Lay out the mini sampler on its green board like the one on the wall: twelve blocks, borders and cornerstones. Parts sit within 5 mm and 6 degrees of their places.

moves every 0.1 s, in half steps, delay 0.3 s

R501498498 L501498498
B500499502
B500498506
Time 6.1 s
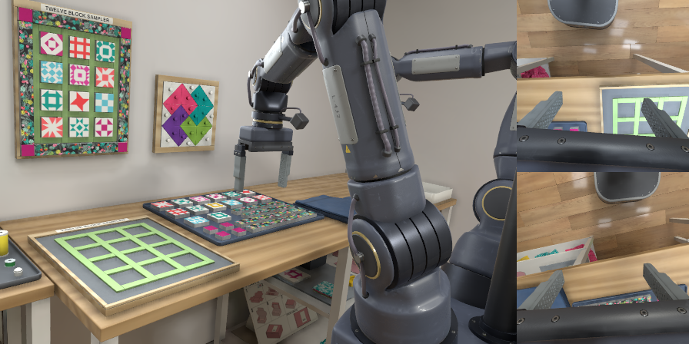C512 R581540515500600500422500438110e648471475 L507553461500600500422500438110e524471389

B500496513
B500493520
B499491527
R503500499 B499489534
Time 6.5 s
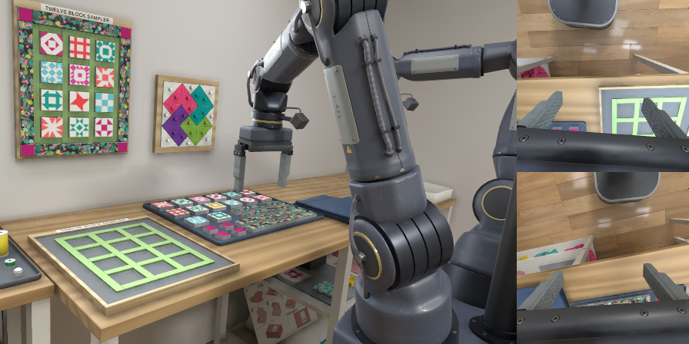C512 R580540515500600500423500436110e647471476 L506553460500600500423500436110e525471388

B499487540
B500484546
B500482553
B500480558
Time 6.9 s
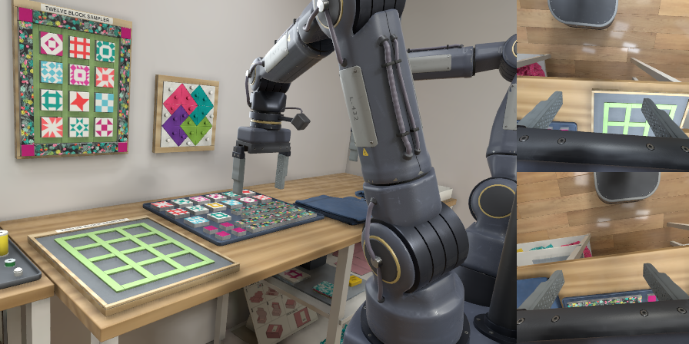C512 R574540515500600500429500430110e644471482 L505553454500600500429500430110e530471383

B500479562
B500478567
B500476572
B500474578
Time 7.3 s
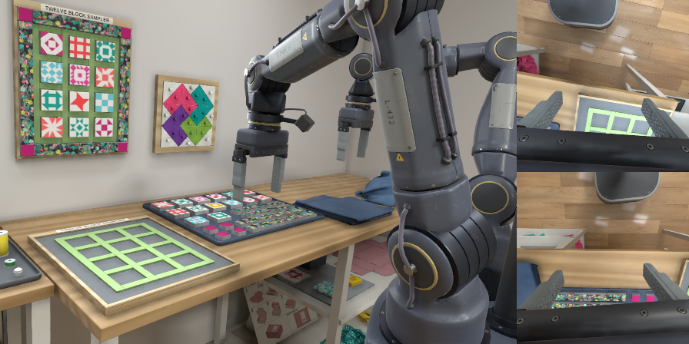C512 R563540514500600500441500419110e637471493 L505553442500600500441500419110e541471377

B500473580
B500472583
B500472585
B500471588
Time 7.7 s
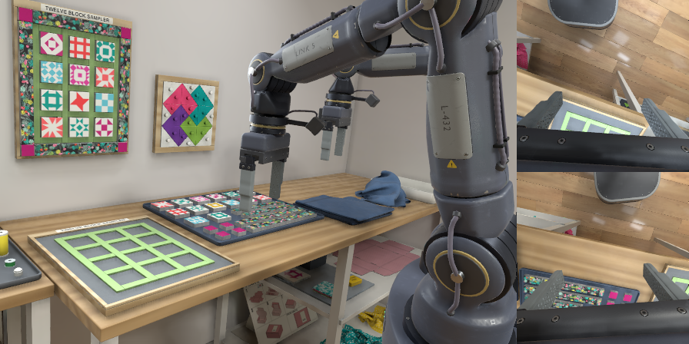C512 R548540509500600500460500409110e626471505 L507553427500600500460500408110e556471371

B500470589
B500469591
B501470591
B501470591
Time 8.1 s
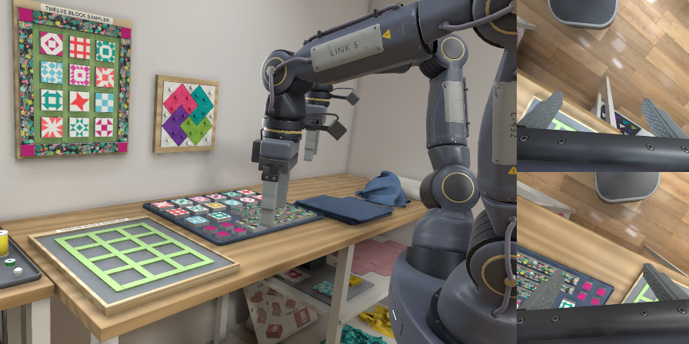C512 R533540501500600500483500401110e610471515 L514553411500600500483500401110e575471368

B500471588
B500470590
B500471586
B500472583
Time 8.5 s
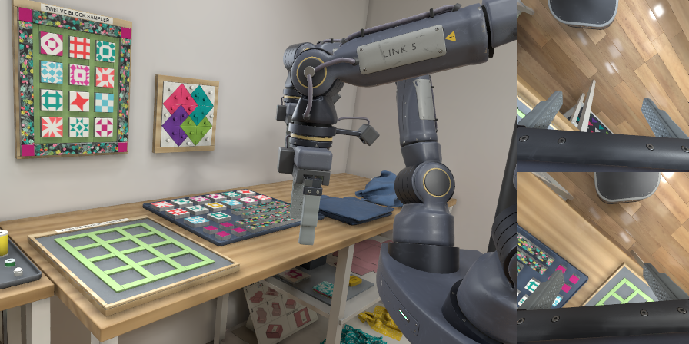C512 R520541488500600500509500400110e590471522 L524553396500600500509500400110e595471371

B500472583
B500473581
B500475576
B500476571
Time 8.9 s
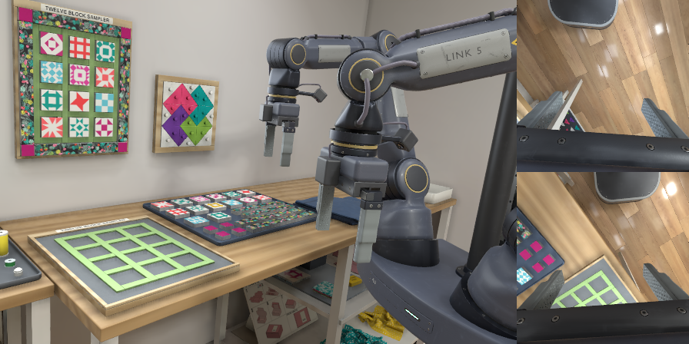C512 R512540473500600500533500405110e572471523 L538553385500600500533500406110e612471377

B500478565
L502500501 B500480560
B500482555
B500483550
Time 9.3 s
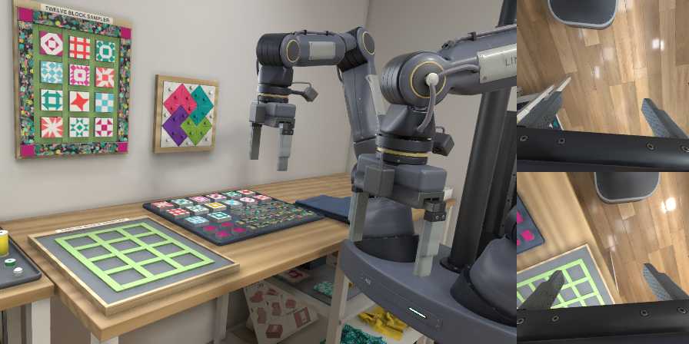C512 R507540460500600500551500414110e556471520 L551553379500600500552500414110e625471386

B499485544
B499487538
B499490532
B500492525
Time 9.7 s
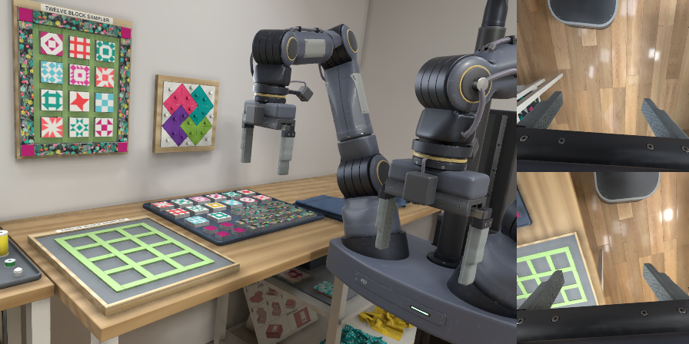C512 R506540450500600500563500423110e545471517 L561553376500600500564500423110e633471394

B500494518
B500496511
hold
hold
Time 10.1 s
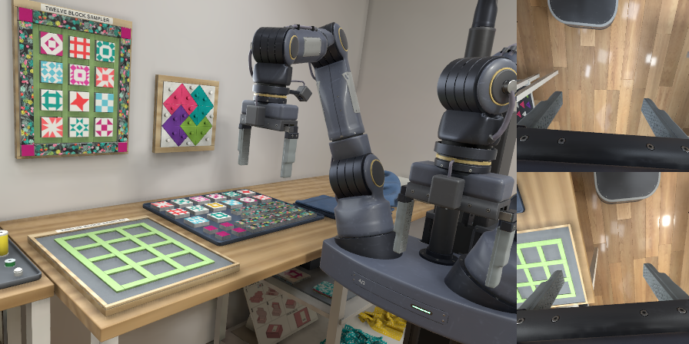C512 R506540444500600500569500428110e540471514 L566553375500600500569500428110e637471398

hold
hold
R500500504500500500460
R498504517500500500460
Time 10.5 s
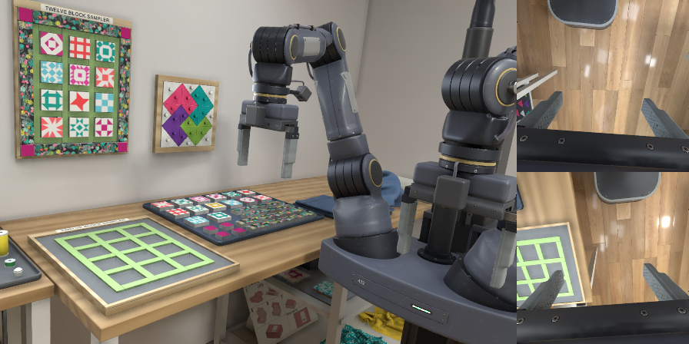C512 R506540444500600500570500428110e539471514 L567553375500600500570500428110e637471399

R494510535500500500460
R490518557
R486524573500500500468
R483530590
R479532597
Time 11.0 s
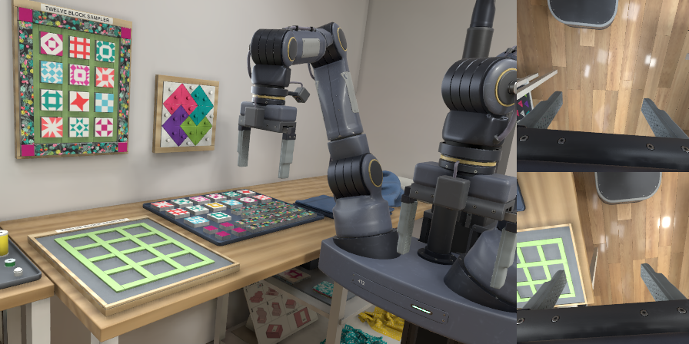C512 R505542448500600500570500428089e542470517 L567553375500600500570500428110e637471399

R478536603
R478536603
R477538605
R478536603
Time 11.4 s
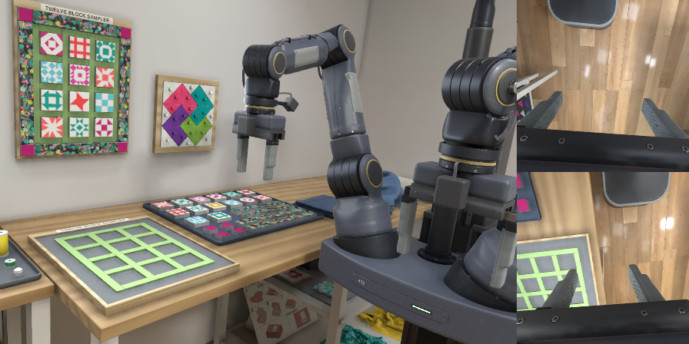C512 R501549466500600500570500428066e550470525 L567553375500600500570500428110e637471399

R477538605
R478538603499498502500
R479538601
R478538603
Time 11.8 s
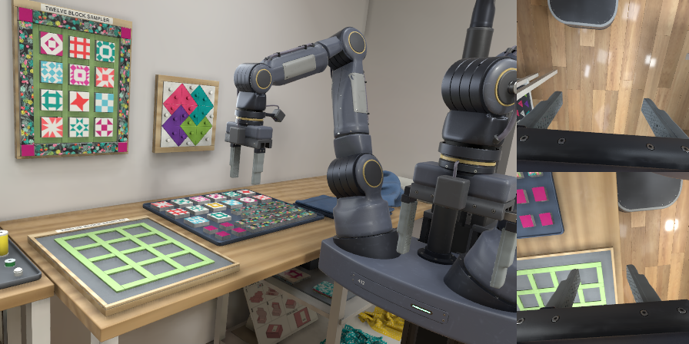C512 R496557487501600500570499428064e557470529 L567553375500600500570500428110e637471399

R478540603502500501500
R478542603
R480542599
R479544601
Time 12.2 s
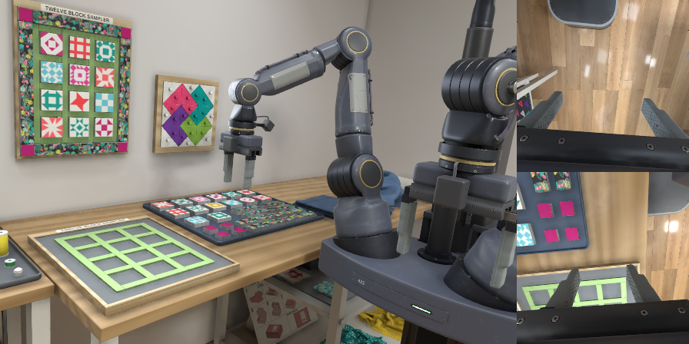C512 R491565509500600499570499429064e557470527 L567553375500600500570500428110e637471399

R478544599
R478546599
R478550599
R479552597
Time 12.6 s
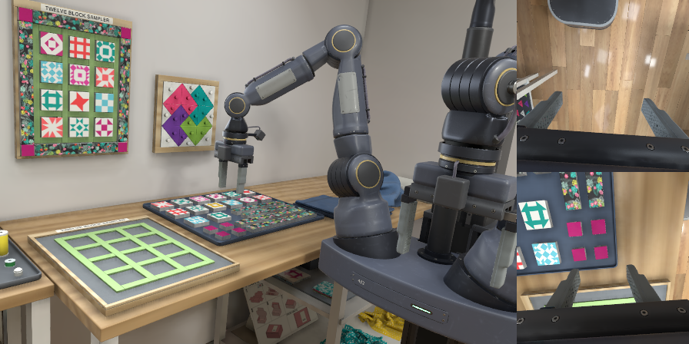C512 R487574529500600499570499429064e548470523 L567553375500600500570500428110e637471399

R480556595
R483560590
R486560578502498501500
R490554557
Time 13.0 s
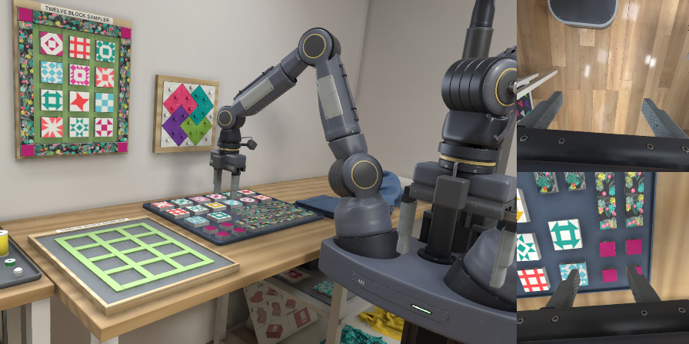C512 R482585549500600499570499429064e531475520 L567553375500600500570500428110e637471399

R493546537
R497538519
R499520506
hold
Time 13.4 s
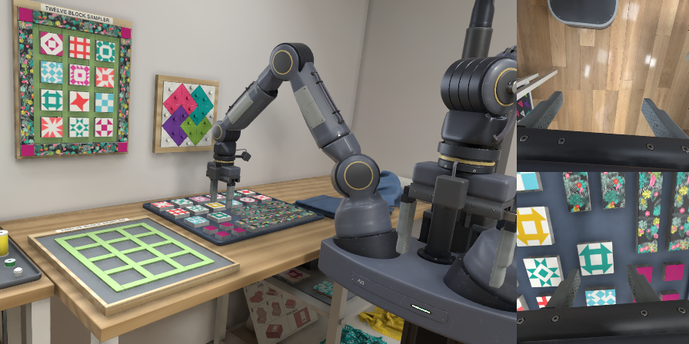C512 R479597563500600500571500429064e517485524 L567553375500600500570500428110e637471399

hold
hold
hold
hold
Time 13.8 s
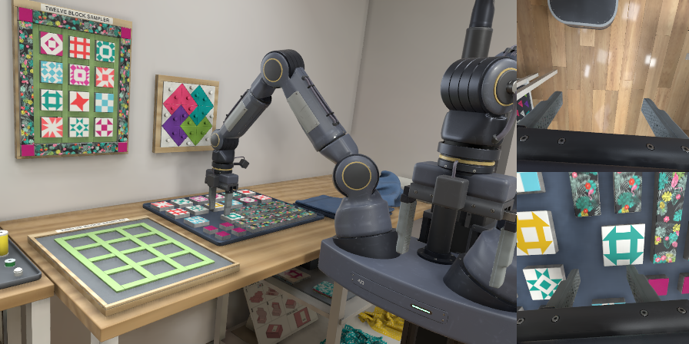C512 R478601565500600500571500429064e516486524 L567553375500600500570500428110e637471399

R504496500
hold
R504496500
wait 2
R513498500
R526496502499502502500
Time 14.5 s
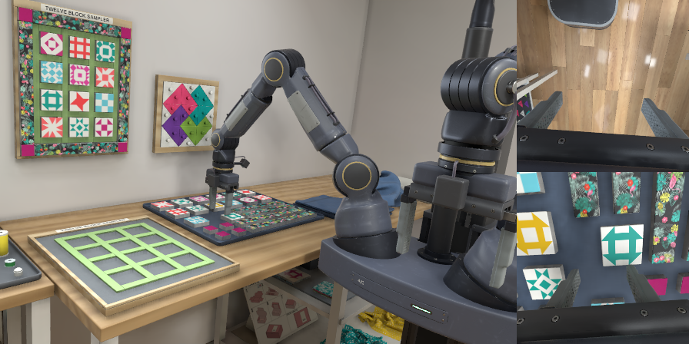C512 R479600565500600500571500429064e516486524 L567553375500600500570500428110e637471399

R541496502
R547498503500504500500
R543498503
R534498503
hold
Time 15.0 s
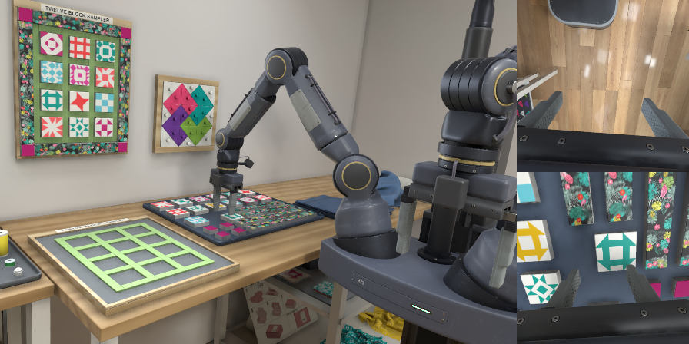C512 R484600565499600500570500429064e520483525 L567553375500600500570500428110e637471399

R509500500
hold
hold
R500508500
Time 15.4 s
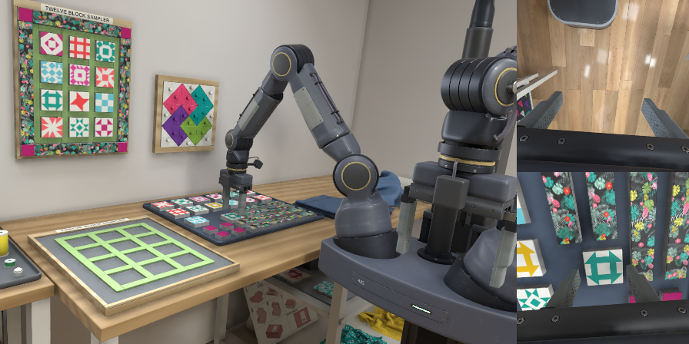C512 R489600565500600500569500428064e521482525 L567553375500600500570500428110e637471399

R500518500
R501522503
R502518501
R502510501
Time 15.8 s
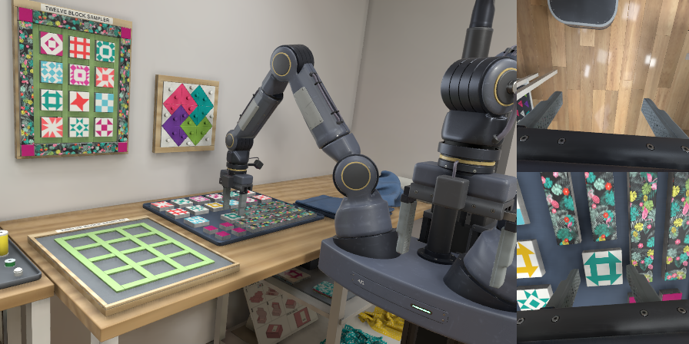C512 R489602565500600500569500428064e520483526 L567553375500600500570500428110e637471399

hold
hold
R503498499
R503498499500500500487
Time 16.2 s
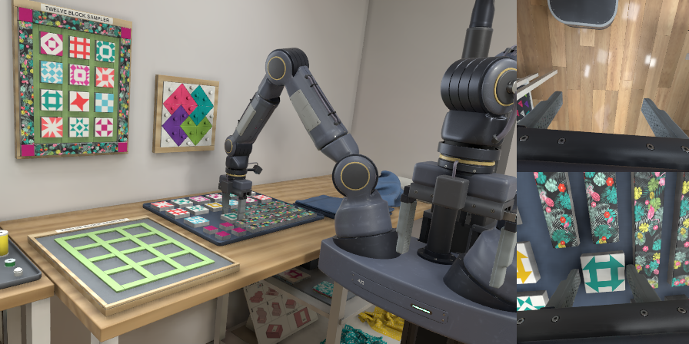C512 R489605566500600500569500428064e518485527 L567553375500600500570500428110e637471399

hold
hold
hold
hold
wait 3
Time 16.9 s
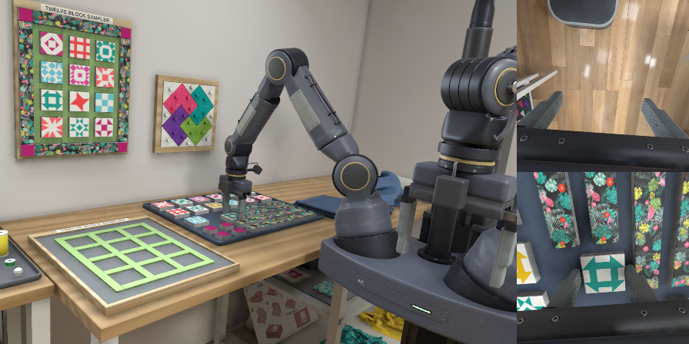C512 R489605565500600500569500428056e518485526 L567553375500600500570500428110e637471399

R502480501
R501462498
R490456479
R478462458
R464470433
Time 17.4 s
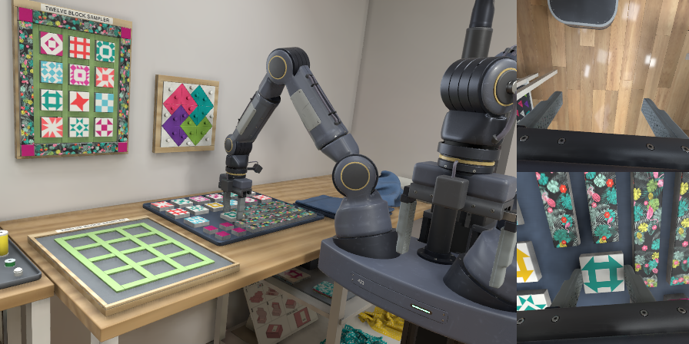C512 R489601565500600500569500428056e520483526 L567553375500600500570500428110e637471399

R453474414
R448482406
R447484403
R445488399499498502500
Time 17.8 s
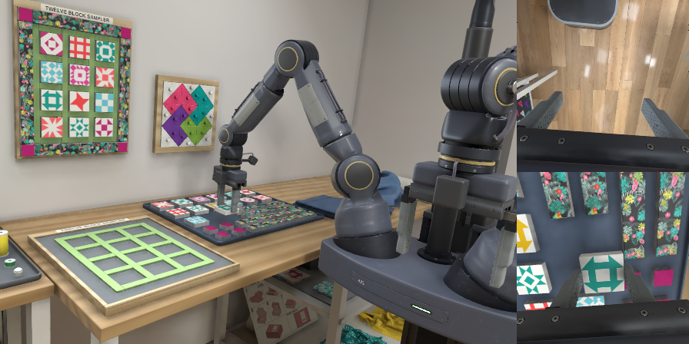C512 R482595553500600500569500428056e524479520 L567553375500600500570500428110e637471399

R444490401
R446492402
R443494398
R445496399
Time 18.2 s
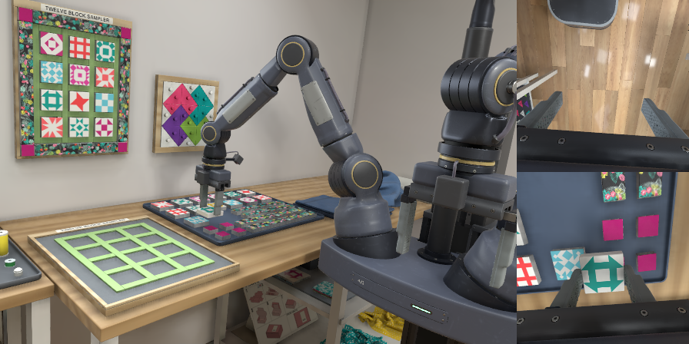C512 R470593533500600500570500428056e523478515 L567553375500600500570500428110e637471399

R444496401500498500500
R446498402e466522447
R444498401e465526445
R444500401e465530445
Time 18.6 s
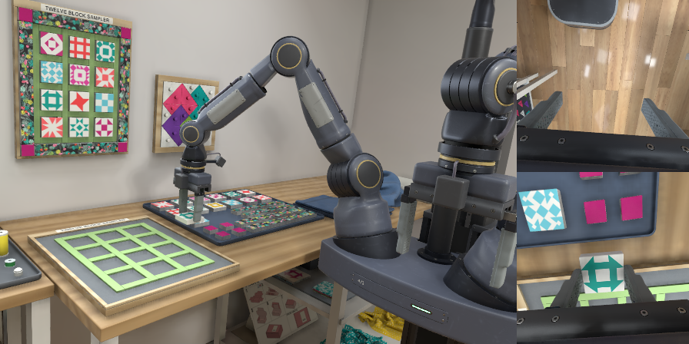C512 R459592513500600500570500429056e517481506 L567553375500600500570500428110e637471399

R446502402e466534447
R447504400497498501500e464540447
R444504401
R444506401
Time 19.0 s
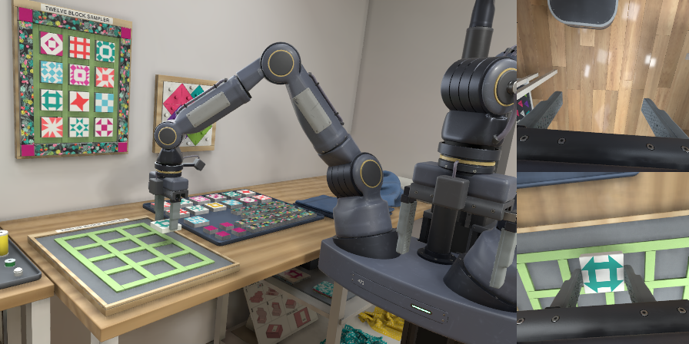C512 R447592492500600500570500429056e510487495 L567553375500600500570500428110e637471399

R447506405
R451510414
R461510430
R472514448
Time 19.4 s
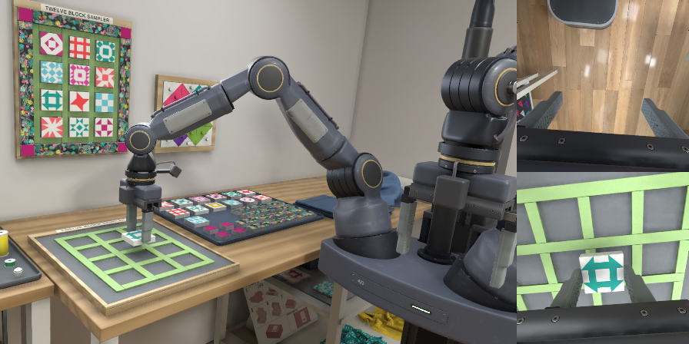C512 R435594472500600500571500430056e503497484 L567553375500600500570500428110e637471399

R480514463
R490508484
R498500495
hold
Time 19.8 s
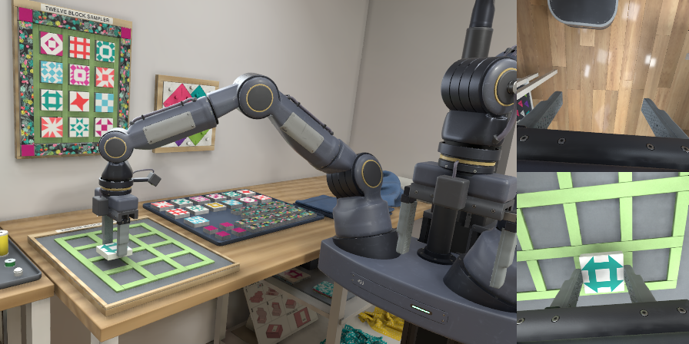C512 R428597460500600500571500430056e498506478 L567553375500600500570500428110e638471399

hold
R502510501500498500500
R502520501
R501524503
R502518501502500501510
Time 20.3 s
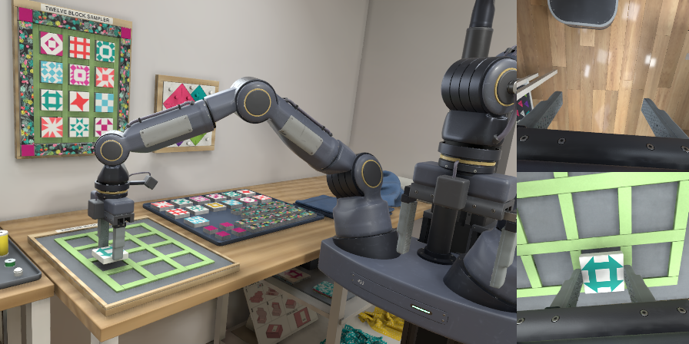C512 R428598459500600499571500430056e498507477 L567553375500600500570500428110e638471399

R502510501502500501507
R503502499500500500500
hold
hold
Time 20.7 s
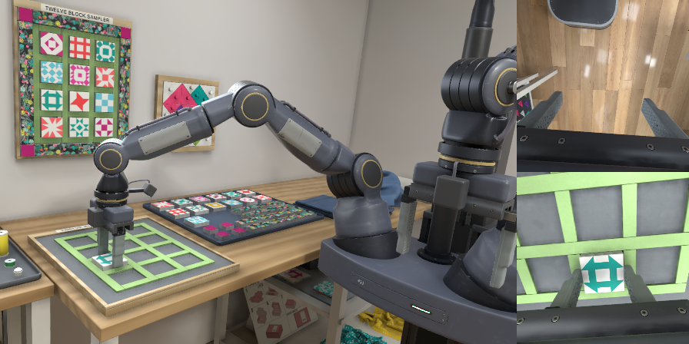C512 R428602459500600500572500430066e497510477 L567553375500600500570500428110e637471399

hold
R502480501
R505466504
R512464526499506502500
R523474554499512502500
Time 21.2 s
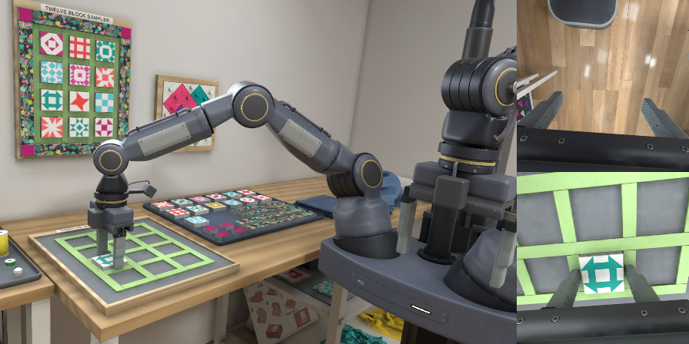C512 R428601459500600500572500430063e497509477 L567553375500600500570500428110e637471399

R531480582499520502500
R537484601499524502500
R542488610499526502500
R544490611497526501500
